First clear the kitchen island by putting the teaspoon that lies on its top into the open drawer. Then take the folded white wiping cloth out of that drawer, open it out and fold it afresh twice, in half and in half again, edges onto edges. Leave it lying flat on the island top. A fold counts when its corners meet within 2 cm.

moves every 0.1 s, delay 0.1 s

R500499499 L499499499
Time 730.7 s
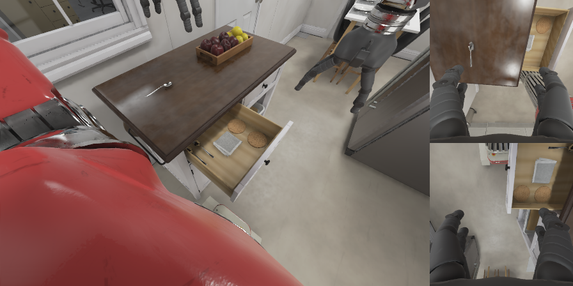C558 R582567333500600500421500561126t518426647i518574647m482574647r482426647e613519258 L477534365500600500579500438126t518574647i518426647m482426647r482574647e406488325

hold
hold
R499498500
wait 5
L499500500
L492509505500501500500t500496500i500504500m500504500r500496500
L484520510500502500500t500493500i500508500m500508500r500492500
L478527513500503500500t500490500i500510500m500510500r500490500
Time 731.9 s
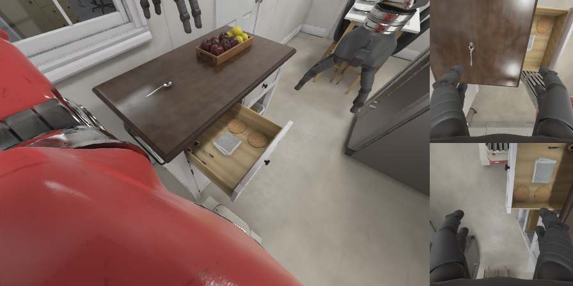C558 R582567333500600500421500561126t518426647i518574647m482574647r482426647e613519258 L475536366500600500578500438126t518573647i518427647m482427647r482573647e405490325

L476531514500503500500t500490500i500510500m500510500r500490500
L476531515500503500500t500491500i500510500m500510500r500490500
L475531516501503500500t500494500i500510500m500510500r500490500
L475532516501503500500t500495500i500511500m500511500r500489500
L475532515500503500500t500494500i500511500m500511500r500489500
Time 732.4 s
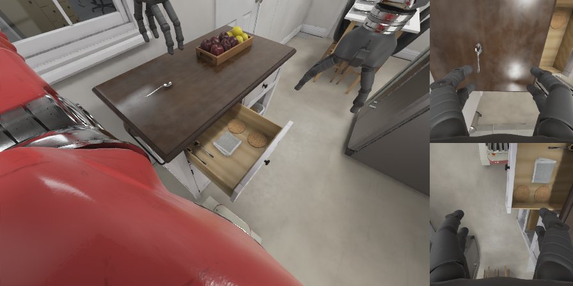C558 R582567333500600500421500561126t518426647i518574647m482574647r482426647e613519258 L463553374500600500575500434099t518558647i518443647m482443647r482557647e396507328

L475531514500503501500t500493500i500511497m500511497r500489497
L476530514500503501500t500492500i500511493m500511493r500489493e491532500
L478528514500503501500t500492500i500511489m500511489r500489489e493510495
L479527513501502500500t500492497i500510487m500510487r500490487e494496492
L479525512501502500500t500492493i500510491m500510491r500490491e495493492
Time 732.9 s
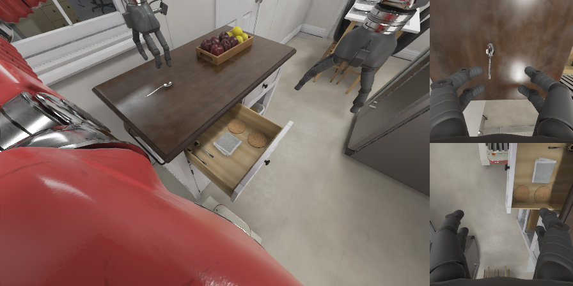C558 R582567333500600500421500561126t518426647i518574647m482574647r482426647e613519258 L450571383500600499571499429069t518547647i518462640m482462640r482538640e390524328

L481523511t500492489i500510495m500510495r500490495
L487516508500501501500t500491487i500510498m500510498r500490498
L494506503t500490490i500506499m500506499r500494499
Lt500491495i500505500m500505500r500495500
Lt500493499i500503500m500503500r500497500
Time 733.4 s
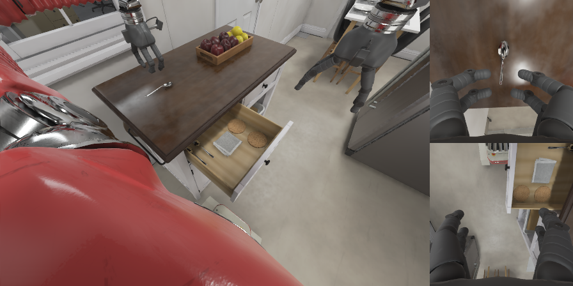C558 R582567333500600500421500561126t518426647i518574647m482574647r482426647e613519258 L442582388500600499569500428039t518532632i518477631m482477631r482523631e389522326

Lt500494500
Lt500495500
L500498499t500498500i500501500m500501500r500499500
L500497498t500496498i500507497m500507497r500493497
Lt500499500i500501500m500501500r500499500
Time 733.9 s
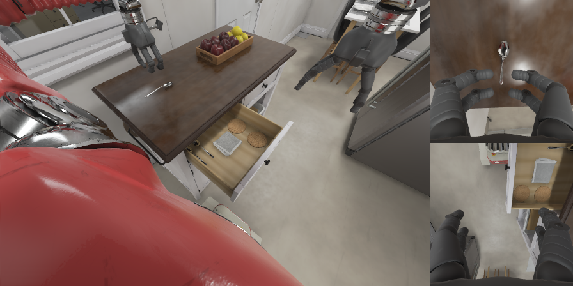C558 R582567333500600500421500561126t518426647i518574647m482574647r482426647e613519258 L442581388500600500569500428027t518523631i518480631m482480631r482520631e389522326

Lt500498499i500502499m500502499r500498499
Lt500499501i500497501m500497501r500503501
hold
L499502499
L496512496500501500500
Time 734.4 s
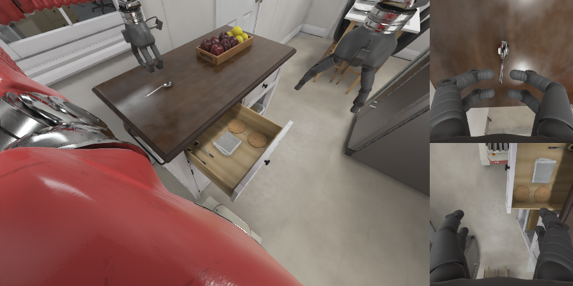C558 R582567333500600500421500561126t518426647i518574647m482574647r482426647e613519258 L442581388500600500569500428023t518520630i518481630m482481630r482519630e389521326

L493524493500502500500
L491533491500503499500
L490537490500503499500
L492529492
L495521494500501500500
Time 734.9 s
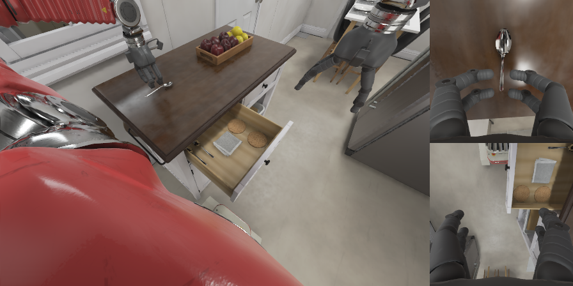C558 R582567333500600500421500561126t518426647i518574647m482574647r482426647e613519258 L438597384500600499566499425024t518520631i518480630m482480630r482520630e388518323

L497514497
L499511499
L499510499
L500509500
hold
